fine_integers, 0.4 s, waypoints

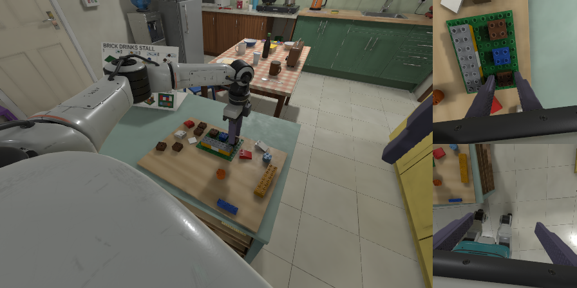R 363 -84 370, 0 0 -100, 0 -100 0, 128. L 554 328 47, 0 0 -100, 98 22 0, 41. Base. Head 41 45. Camera 131 53 512, 53 46 -71, 66 -75 0
36286,-8376,37007,-31409,-3,-2,12800,55413,32775,4660,19643,24484,62,4057,0,0,0,7198,7923

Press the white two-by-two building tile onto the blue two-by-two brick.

36281,-8361,36997,-31408,-2,-4,12800,53249,35630,6723,21315,23059,-55,4057,-8,0,1,7194,7922
